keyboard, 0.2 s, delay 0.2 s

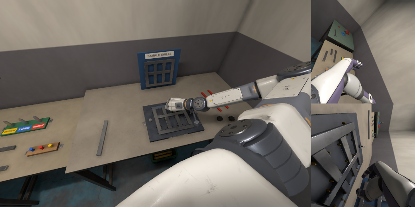R 101 569 498, -13 66 74, -98 0 -17, 21, tips 15 21 125, 15 72 126, 7 44 72, -10 40 64, -21 40 57. L -459 182 231, -10 10 99, 97 -20 12, 96, tips 15 12 123, 21 -106 124, 4 -106 125, -13 -107 122, -28 -104 102. Base. Head -37 48. Camera 645, 0 74 67, 100 0 0

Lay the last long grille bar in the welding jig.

R> a42 s19 e1
